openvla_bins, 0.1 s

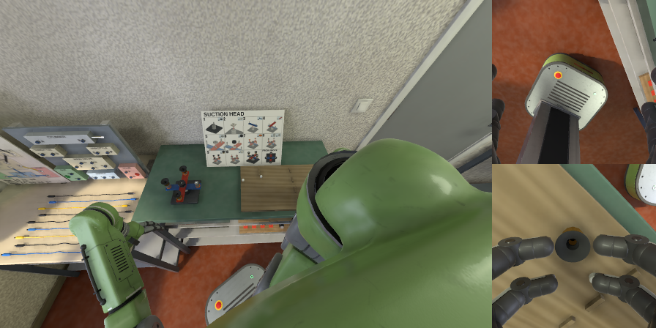R 334 144 757, -1 62 79, -70 55 -44, 29, tips 18 -22 130, 18 22 130, -18 23 131, -18 -22 130. L -388 303 620, 0 62 78, 44 -70 56, 126, tips 18 74 147, 18 -74 147, -18 -74 147, -18 74 147. Base. Head -35 52. Camera 745, 0 -62 -78

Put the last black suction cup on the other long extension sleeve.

128 128 128 128 128 128 58 128 128 128 128 128 128 128 128 128 128 128 128 128 128 128 128 128 128 255 128 128 128 128 128 128 128 128 128 128 128 128 128 128 128 128 128
